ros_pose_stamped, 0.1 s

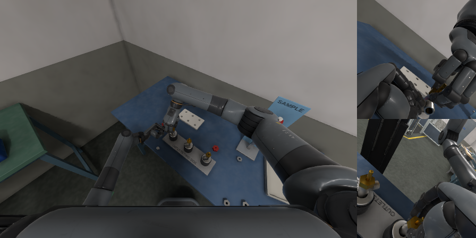R 506 31 119, 0 0 -100, -83 55 0, 19, tips 17 30 123, 25 65 124, 6 66 124, -13 41 65. L 502 68 85, -13 -96 -25, -99 13 0, 0, tips 23 -44 81, 24 -48 124, 6 -44 75, -13 -40 67. Base. Head 0 52. Camera 126 0 695, 62 0 -79, 0 -100 0
right_pose: {position: {x: 0.5064, y: 0.0313, z: 0.1189}, orientation: {x: -0.473, y: 0.881, z: -0.001, w: 0.000}}
right_gripper: {position: 0.0194}
right_thumb: {thumb_x: 0.0168, thumb_y: 0.0295, thumb_z: 0.1230}
right_index: {index_x: 0.0252, index_y: 0.0650, index_z: 0.1245}
right_middle: {middle_x: 0.0056, middle_y: 0.0658, middle_z: 0.1240}
right_ring: {ring_x: -0.0132, ring_y: 0.0407, ring_z: 0.0655}
left_pose: {position: {x: 0.5019, y: 0.0683, z: 0.0848}, orientation: {x: 0.521, y: -0.596, z: 0.402, w: 0.459}}
left_gripper: {position: 0.0000}
left_thumb: {thumb_x: 0.0234, thumb_y: -0.0440, thumb_z: 0.0806}
left_index: {index_x: 0.0235, index_y: -0.0477, index_z: 0.1240}
left_middle: {middle_x: 0.0056, middle_y: -0.0440, middle_z: 0.0753}
left_ring: {ring_x: -0.0131, ring_y: -0.0401, ring_z: 0.0667}
base: {forward: 0.0000, left: 0.0000, turn_left: 0.000}
head: {pan: 0.000, tilt: 0.907}

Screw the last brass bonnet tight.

right_pose: {position: {x: 0.5066, y: 0.0314, z: 0.1187}, orientation: {x: -0.317, y: 0.949, z: -0.001, w: 0.000}}
right_gripper: {position: 0.0020}
right_thumb: {thumb_x: 0.0188, thumb_y: 0.0515, thumb_z: 0.1150}
right_index: {index_x: 0.0242, index_y: 0.0523, index_z: 0.1204}
right_middle: {middle_x: 0.0056, middle_y: 0.0558, middle_z: 0.1201}
right_ring: {ring_x: -0.0132, ring_y: 0.0407, ring_z: 0.0625}
left_pose: {position: {x: 0.5015, y: 0.0680, z: 0.0849}, orientation: {x: 0.521, y: -0.596, z: 0.402, w: 0.459}}
left_thumb: {thumb_x: 0.0233, thumb_y: -0.0438, thumb_z: 0.0799}
left_index: {index_x: 0.0235, index_y: -0.0464, index_z: 0.1236}
left_middle: {middle_x: 0.0056, middle_y: -0.0436, middle_z: 0.0755}
left_ring: {ring_x: -0.0130, ring_y: -0.0402, ring_z: 0.0666}
